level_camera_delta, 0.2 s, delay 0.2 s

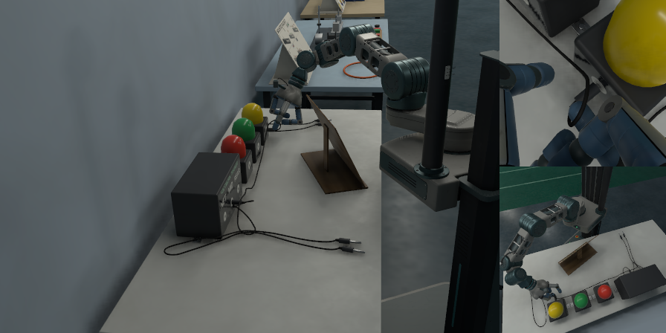R 49 774 1917, -49 81 -31, 0 36 93, 27, tips 0 -52 157, -24 0 99, 0 -6 144, -21 0 125. Base. Camera 833, -3 44 90, 100 6 0

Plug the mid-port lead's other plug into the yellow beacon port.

R502483481496499501499i500500500m500498500r501500500
